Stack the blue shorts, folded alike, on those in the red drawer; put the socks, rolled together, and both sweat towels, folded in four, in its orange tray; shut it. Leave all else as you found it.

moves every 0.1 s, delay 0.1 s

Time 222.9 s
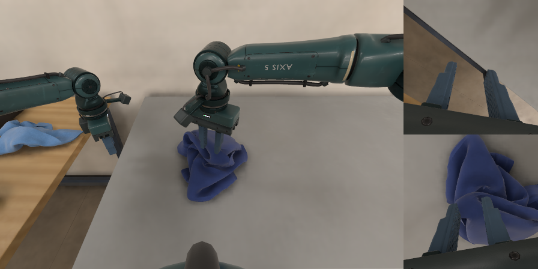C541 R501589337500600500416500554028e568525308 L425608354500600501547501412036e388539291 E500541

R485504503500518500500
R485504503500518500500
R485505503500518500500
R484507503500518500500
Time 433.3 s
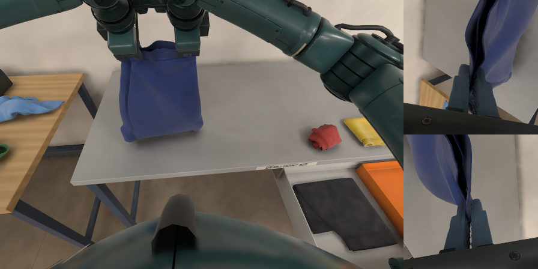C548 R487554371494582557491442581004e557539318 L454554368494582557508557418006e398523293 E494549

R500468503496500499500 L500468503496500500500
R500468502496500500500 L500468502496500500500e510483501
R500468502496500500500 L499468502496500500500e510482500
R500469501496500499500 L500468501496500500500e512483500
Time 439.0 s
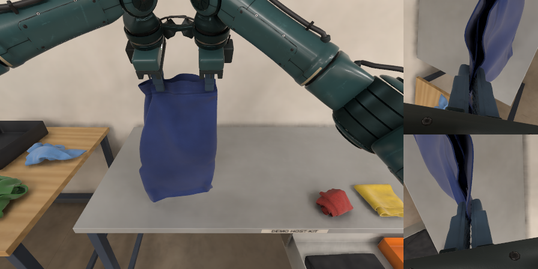C531 R501540370500587550499450587004e556530308 L468540370500587550500550413006e413518299 E500532

B449466500
B447465499
B448466499
B450467500
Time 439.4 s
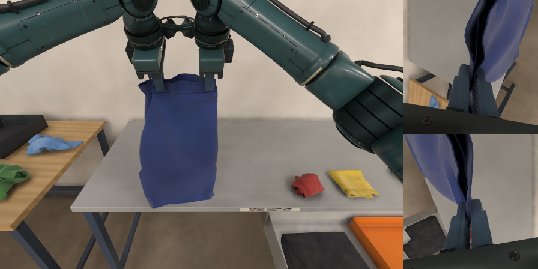C531 R501540370500587550499450587004e556530309 L468540370500587550500550413006e413518300 E500532

B454469500
B459473500
B465477499
B472481499
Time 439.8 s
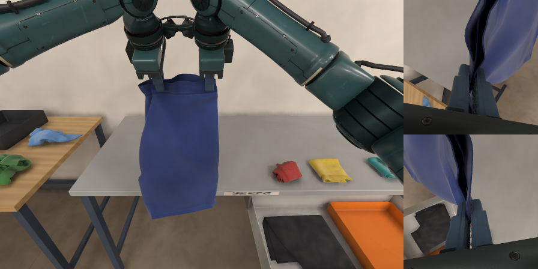C531 R501540370500587550499450587004e556530309 L468540370500587550500550413006e413518300 E500532

B480487500
B488493500
B496497500
B500498500
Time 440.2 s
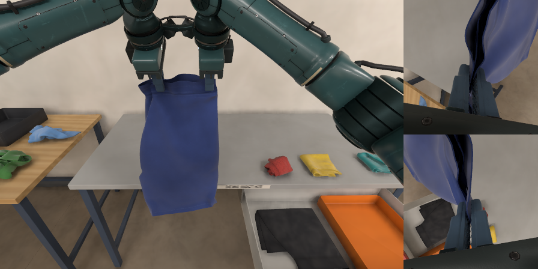C531 R501540370500587550499450587004e556530309 L468540370500587550500550413006e413518300 E500532

B501496500
B500492500
B500488500
B500486500
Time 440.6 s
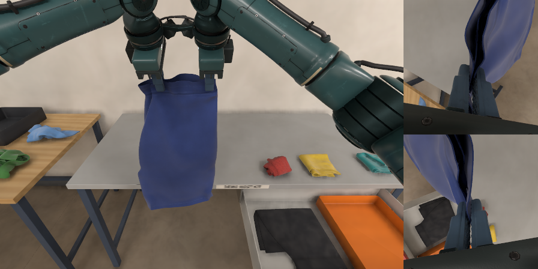C531 R501540370500587550499450587004e556530309 L468540370500587550500550413006e413518300 E500532

B500484500
B499481500
B499478500
B500476500
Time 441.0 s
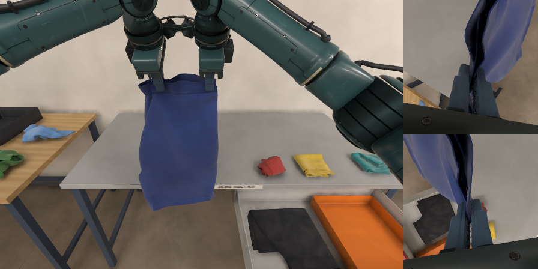C531 R501540370500587550499450587004e556530309 L468540370500587550500550413006e413518300 E500532

B500474501
B500472501
B500470500
B500469500
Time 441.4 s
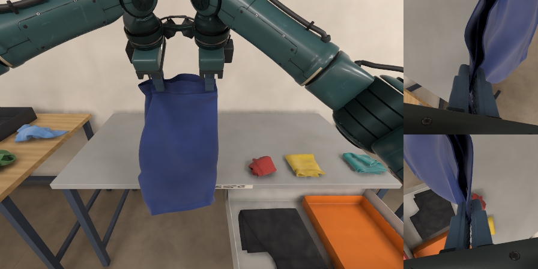C531 R501540370500587550499450587004e557530309 L468540370500587550500550413006e413518300 E500532

B500467500
B500465500
B500464500
B500463500
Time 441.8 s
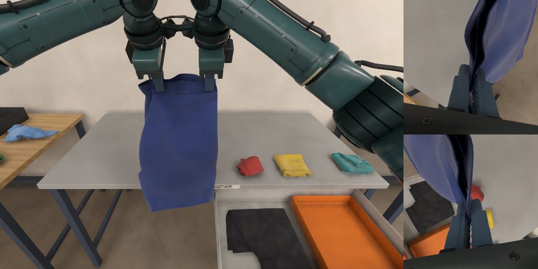C531 R501540370500587550499450587004e556530309 L468540370500587550500550413006e413518300 E500532

B500463500
B500462500
B500462500
B500461501
